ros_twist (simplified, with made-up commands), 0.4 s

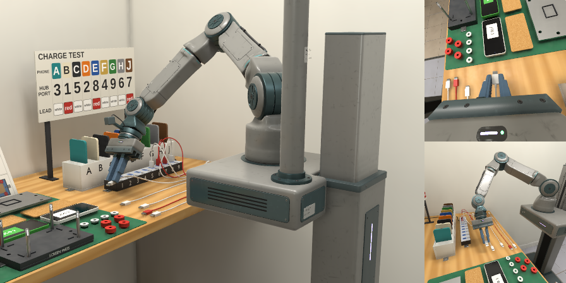R 527 119 75, -9 60 -80, 99 0 -11, 15. Base. Camera -658 1197 503, 59 -78 -20, -79 -61 0

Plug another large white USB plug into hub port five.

twist: {linear: {x: 0.066, y: -0.065, z: 0.128}, angular: {x: -0.91, y: 0.44, z: -0.35}}
gripper: {position: 0.000}
cmd_vel: {linear: {x: 0.000, y: 0.000}, angular: {z: 0.000}}
